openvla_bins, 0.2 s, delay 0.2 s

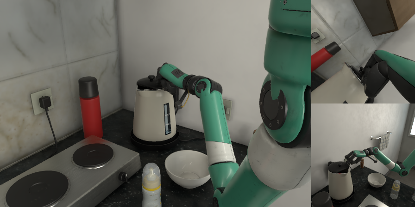R 21 -80 1109, -30 25 92, -53 -85 6, 0, tips 29 55 100, 25 67 156, 9 54 93. Camera 648, -1 -92 -39

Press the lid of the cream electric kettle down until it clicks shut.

138 118 122 128 130 127 0 128 128 128 128 125 127 128 128 128
